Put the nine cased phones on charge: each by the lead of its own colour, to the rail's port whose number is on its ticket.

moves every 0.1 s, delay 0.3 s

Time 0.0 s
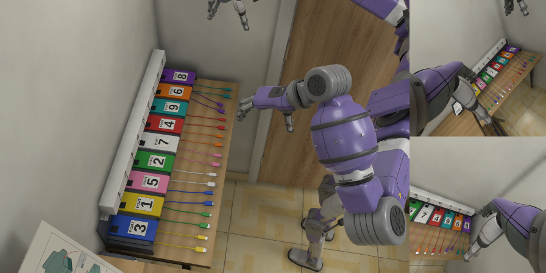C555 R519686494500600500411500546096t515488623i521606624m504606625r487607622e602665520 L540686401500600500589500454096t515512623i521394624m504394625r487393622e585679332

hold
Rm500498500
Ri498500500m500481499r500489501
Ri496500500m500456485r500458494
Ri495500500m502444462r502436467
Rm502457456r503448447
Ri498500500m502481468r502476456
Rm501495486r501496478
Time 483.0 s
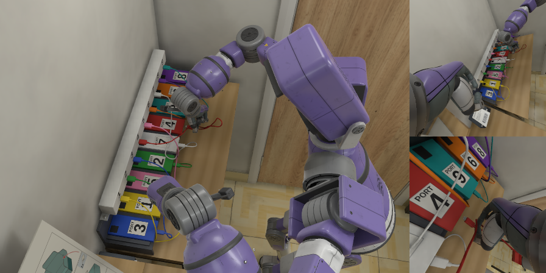C555 R496788468514594470527526593000t518538607i520551608m507545563r490543556e541714500 L483701350500600500558500418005t517468606i518438608m506457574r490459566e535687277

hold
hold
Ri501494496
hold
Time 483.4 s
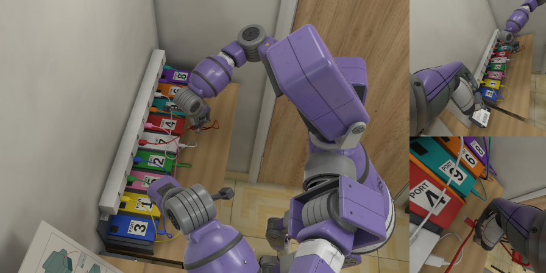C555 R498788468514594470527526593000t517538607i519551608m507545563r490543556e542714501 L484701350500600500558500418005t517468606i518438608m506457574r490459566e535687277

Rt501508496
hold
Ri501493496
R500500500500499500500
R500500500500497500500
R499501500500494500500i501492495
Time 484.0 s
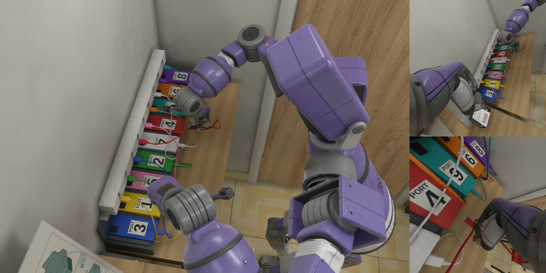C555 R498788468514594470527526593000t517538607i519551608m507545563r490543556e542714501 L484701350500600500558500418005t517468606i518438608m506457574r490459566e535687277

R498502501500492500500
R495502501501494500500t501506497i500494496
R493501501500497500500t501504497i500496497r500499500
R495500501m500500501r500499501
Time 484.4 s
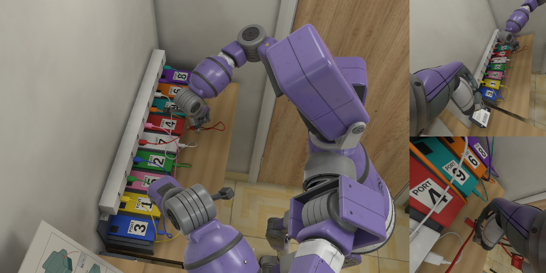C555 R497789468516594471519526595000t517538607i520550608m507545563r490543556e542714501 L484701350500600500558500418005t517468606i518438608m506457574r490459566e535687277

R498499500m500500502r500499502
Rt501505498
hold
hold
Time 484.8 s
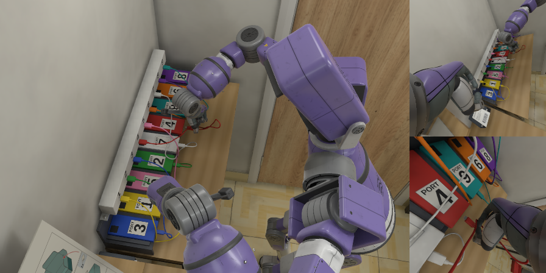C555 R496789469517594471517526595000t517537607i519550608m507545563r490543557e541714500 L483701350500600500558500418005t517468606i518438608m506457574r490459566e535687277

R499501500501500500500
R498503501503499500500
R498504501504499500500
R498504501503500500500
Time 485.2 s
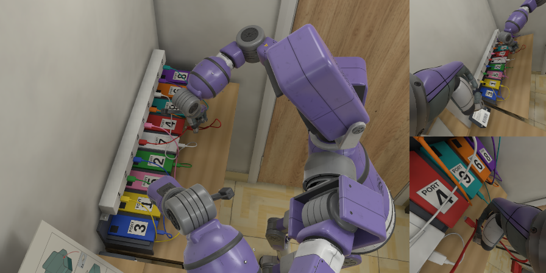C555 R495789468517594472517526595000t517538607i519551608m507545565r490542558e541714500 L484701350500600500558500418005t517468606i518438608m506457574r490459566e535687277

R498503501502500500500
R498502501
R498499500
R499497499
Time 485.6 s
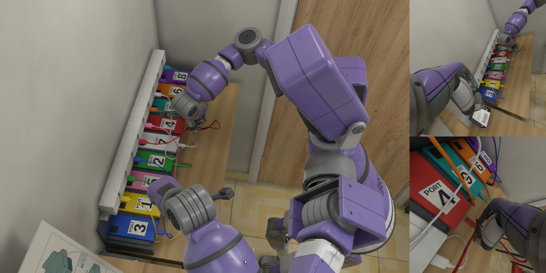C555 R495791469517596476516521596000t517538607i519551608m507545565r490542558e539715499 L484701350500600500558500418005t517468606i518438608m506457574r490459566e535687277

R499495498
R499495498
hold
R500500501
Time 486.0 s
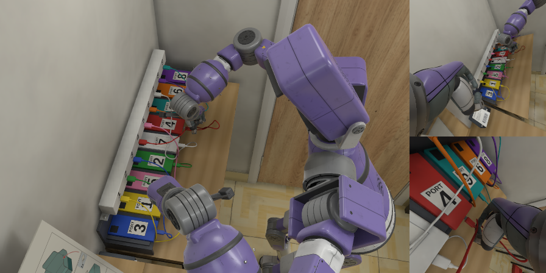C555 R494790469517596477516521597000t517538607i519551608m507545565r490542558e538715498 L484701350500600500558500418005t517468606i518438608m506457574r490459566e535687277

R500503502
R500504503
hold
R499500500
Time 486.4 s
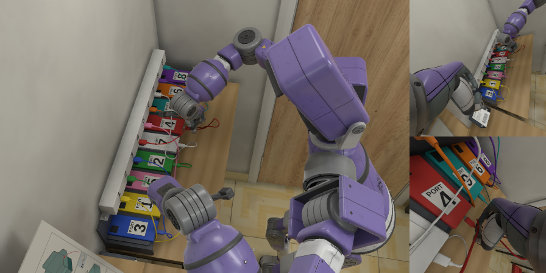C555 R494789469517596476516521597000t517538607i519551608m507545565r490542558e538714498 L484701350500600500558500418005t517468606i518438608m506457574r490459566e535687277

R498498499
hold
R498499500
R498498500
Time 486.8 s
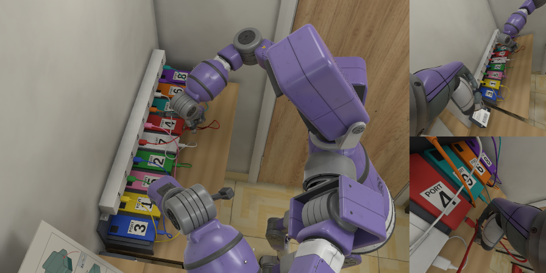C555 R494790469517596476516521597000t517538607i519551608m507545565r490542558e538715498 L484701350500600500558500418005t517468606i518438608m506457574r490459566e535687277

R499497500501499500500
R499497500
R499498501
hold
